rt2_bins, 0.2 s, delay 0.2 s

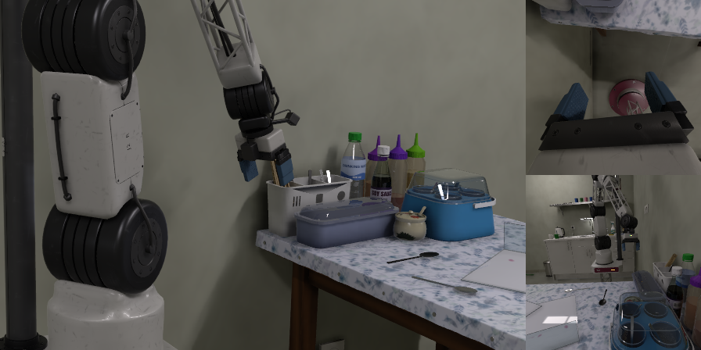R 530 277 188, 32 2 -95, 26 -96 7, 90. Camera -557 -1260 558, 56 80 -19, 82 -57 4

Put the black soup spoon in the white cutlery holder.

0 157 108 121 132 122 122 175
